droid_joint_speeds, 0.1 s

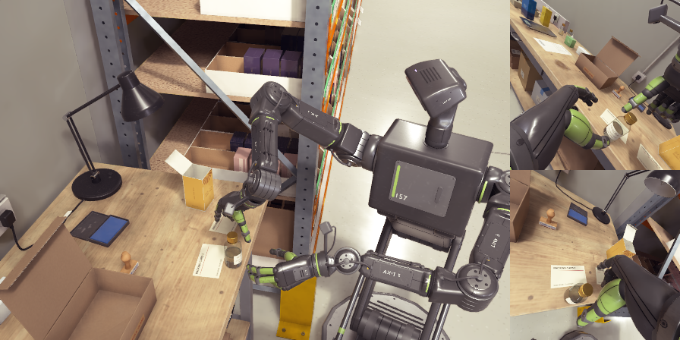R joints -38 137 34 96 98 -100 134, 453 -407 141, 1 0 -100, -22 -97 0, 72, tips 15 -12 123, 15 106 124, 6 43 74, -10 41 66, -21 39 60. L joints 76 0 -86 81 33 -25 121, 481 -294 98, -20 -91 -36, -98 21 -1, 73, tips 15 -3 125, 24 -90 126, 7 -91 125, -10 -40 66, -21 -39 59. Torso joints 370. Camera 1252 143 1045, -69 -41 -59, -51 86 -1

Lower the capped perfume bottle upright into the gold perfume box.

[-0.01, -0.02, -0.01, 0.04, -0.02, 0.02, 0.03, 0.32, -0.001, 0.077, 0.009, -0.001, -0.072, 0.022, 0.000, 0.000, 0.000, 0.000, 0.000, 0.000, 0.000, 0.000, 0.000, 0.00, 0.00, 0.00, 0.00, 0.00, 0.00, 0.00, 0.24, 0.000, 0.000, 0.000, 0.000, 0.000, 0.000, 0.000, 0.000, 0.000, 0.000, 0.000, 0.000, 0.000, 0.000, 0.000, 0.000]
